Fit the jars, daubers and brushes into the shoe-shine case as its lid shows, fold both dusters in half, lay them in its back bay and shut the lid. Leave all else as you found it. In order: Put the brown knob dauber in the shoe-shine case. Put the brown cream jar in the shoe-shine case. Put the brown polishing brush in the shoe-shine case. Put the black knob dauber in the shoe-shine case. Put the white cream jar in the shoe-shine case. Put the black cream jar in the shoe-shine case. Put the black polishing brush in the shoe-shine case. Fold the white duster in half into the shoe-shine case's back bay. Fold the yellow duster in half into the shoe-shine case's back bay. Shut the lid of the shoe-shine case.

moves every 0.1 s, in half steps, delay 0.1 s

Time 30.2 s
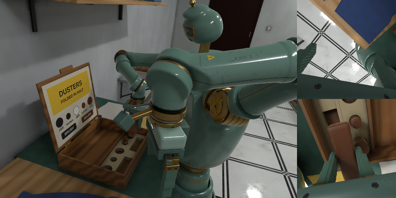C526 R500640466500600500405500532033e473575533 L514580335501600499480501598110e586514342

R510532484
hold
hold
R501500501
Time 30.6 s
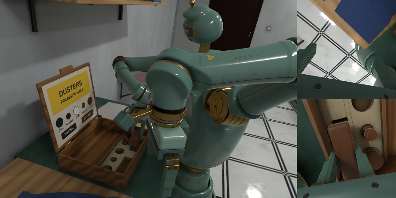C526 R503647461500600500405500531033e473580527 L514580335501600499480501598110e586514342

R501502501
R501514499
R503528497
R501532499
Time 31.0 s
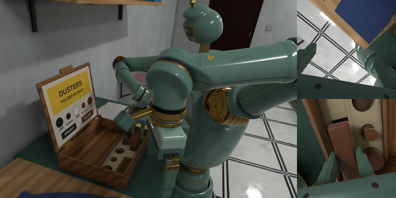C526 R503648461500600500405500531033e473581527 L514580335501600499480501598110e586514342

R500530500
R501526501
R501524501
R500516500
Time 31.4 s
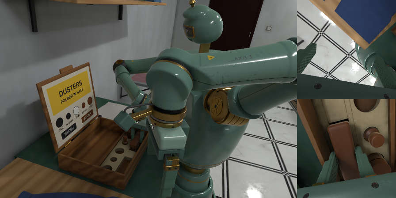C526 R503655461500600500405500531033e474585526 L514580335501600499480501598110e586514342

hold
hold
hold
R501496501500500500514
R501496501500500500508
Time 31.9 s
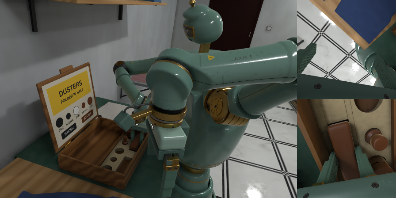C526 R503657461500600500405500531033e474587527 L514580335501600499480501598110e586514342

R500496500
R503488497
R501462499
R497440508500504500500
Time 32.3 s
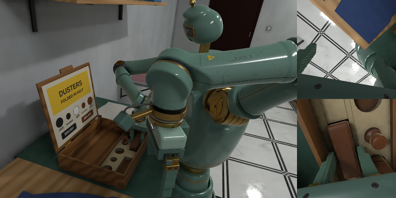C526 R503656461500600500405500531041e474586526 L514580335501600499480501598110e586514342

R478442538500514503500
R457458570498526507500
R445476589497534508500
R442490594497538508507
